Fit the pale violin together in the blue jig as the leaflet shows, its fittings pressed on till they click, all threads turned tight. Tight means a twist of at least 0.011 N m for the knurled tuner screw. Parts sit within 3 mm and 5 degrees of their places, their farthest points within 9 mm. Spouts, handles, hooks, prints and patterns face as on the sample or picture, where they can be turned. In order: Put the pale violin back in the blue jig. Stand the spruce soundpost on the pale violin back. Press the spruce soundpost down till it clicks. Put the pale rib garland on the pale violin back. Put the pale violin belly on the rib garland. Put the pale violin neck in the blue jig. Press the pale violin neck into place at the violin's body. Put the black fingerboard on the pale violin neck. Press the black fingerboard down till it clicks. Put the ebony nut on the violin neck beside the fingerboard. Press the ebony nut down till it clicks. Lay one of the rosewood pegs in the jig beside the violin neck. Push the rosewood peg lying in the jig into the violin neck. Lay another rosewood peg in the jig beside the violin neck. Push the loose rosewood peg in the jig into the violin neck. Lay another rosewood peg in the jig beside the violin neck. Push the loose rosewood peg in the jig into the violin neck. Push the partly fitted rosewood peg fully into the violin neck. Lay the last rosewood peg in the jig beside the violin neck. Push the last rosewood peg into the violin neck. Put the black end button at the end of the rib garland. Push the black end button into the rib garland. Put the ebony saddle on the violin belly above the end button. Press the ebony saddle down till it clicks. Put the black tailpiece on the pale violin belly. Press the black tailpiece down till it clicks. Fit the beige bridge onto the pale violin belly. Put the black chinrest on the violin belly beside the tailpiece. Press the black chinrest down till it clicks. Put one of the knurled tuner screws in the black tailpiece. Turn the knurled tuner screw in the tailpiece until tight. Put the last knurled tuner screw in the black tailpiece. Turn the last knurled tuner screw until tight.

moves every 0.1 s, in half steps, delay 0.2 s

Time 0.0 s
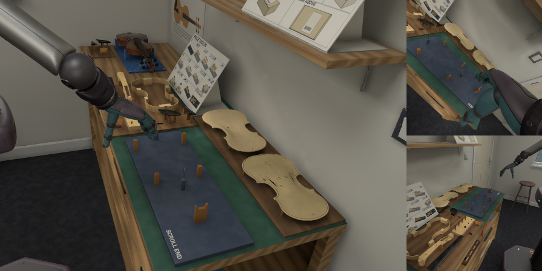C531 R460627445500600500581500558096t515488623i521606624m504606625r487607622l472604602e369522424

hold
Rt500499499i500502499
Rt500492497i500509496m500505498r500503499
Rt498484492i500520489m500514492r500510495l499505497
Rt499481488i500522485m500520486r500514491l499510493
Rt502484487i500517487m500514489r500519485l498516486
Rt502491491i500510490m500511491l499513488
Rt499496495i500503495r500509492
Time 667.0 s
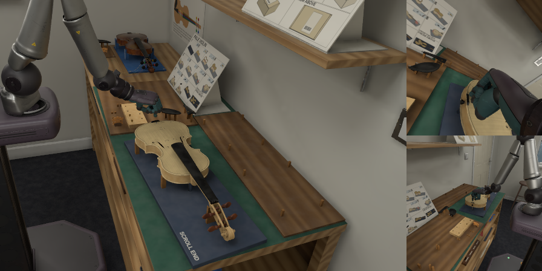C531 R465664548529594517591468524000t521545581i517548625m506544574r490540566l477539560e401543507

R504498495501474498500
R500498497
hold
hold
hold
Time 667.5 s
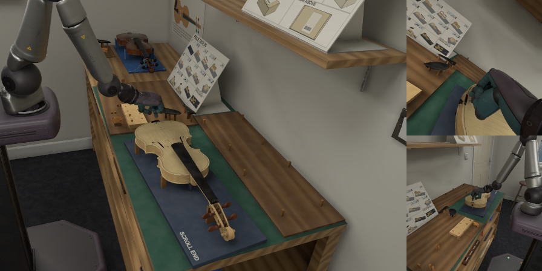C531 R465664547525594523584467543000t521545581i517548625m506544574r490540566l477539560e402544499

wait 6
R497506500
R494512501
R494518501
R494518501
hold
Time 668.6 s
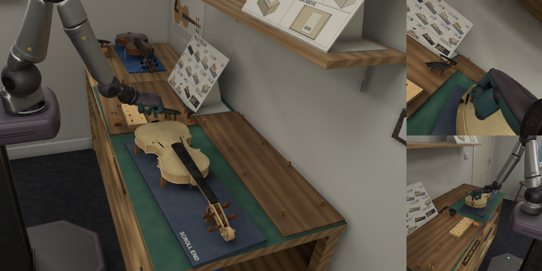C531 R465665548525594523584467543000t521545581i517548625m506544574r490540566l477539560e404545499

R496506499
hold
hold
hold
R498502499
R498506499
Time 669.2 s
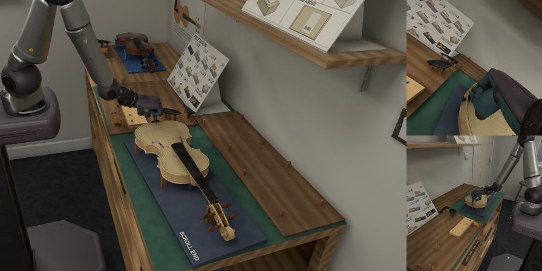C531 R464667548525594523584467543000t521545581i517548625m506544574r490540566l477539560e405546499

R498508499
R500510500
R498512499
R498514499
R498518499
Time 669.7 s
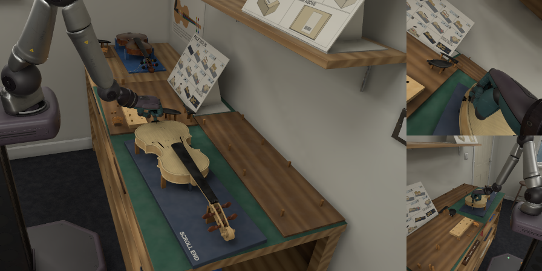C531 R465668548526594523584466543000t521545581i517548625m506544574r490540566l477539560e407547499

R498520499
hold
hold
R498518499
hold
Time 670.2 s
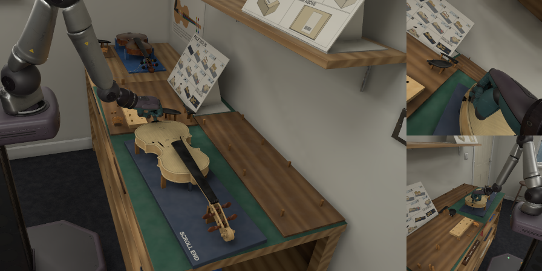C531 R465668548527594524584466543000t521544581i517548625m506544574r490540566l477539560e408548499

hold
hold
Ri500499500
hold
hold
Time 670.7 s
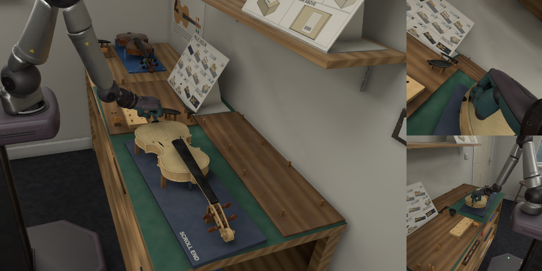C531 R465668548527594524584466543000t521544581i517548624m506544574r490540566l477539560e408548499

R497518497
R497520497i500501500
R498522496
R498524496i500502501
Ri500501500
hold
Ri499502500
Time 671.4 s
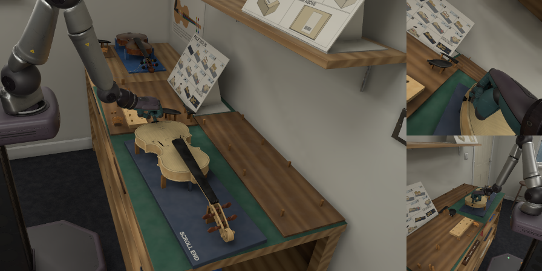C531 R464669548527593524583465543000t521544580i517548625m506544574r490540566l477539560e408548499

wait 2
R500516497
R500510497i499503501
R500504497
R500496497
R500488497i500501500
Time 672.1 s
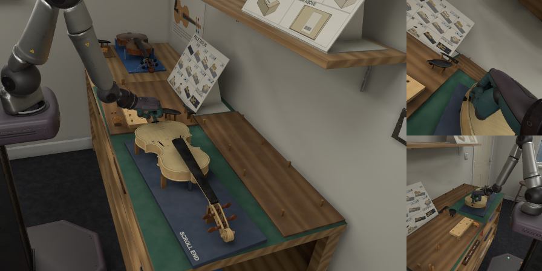C531 R464669548526594524584466543000t521544580i517548625m506544574r490540566l477539560e408548499

R500478497
R498468499
R497464500
R497470500i500502501
hold
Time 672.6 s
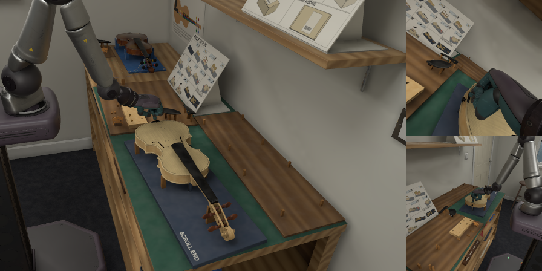C531 R464665548525594523584467543000t521544580i517547624m506544574r490540566l477539560e402545500

hold
Ri499500500
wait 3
Rt500500502i500503501m500500501
Rt499498517i499517504m500501512
Rt497481538i501533504m499513534
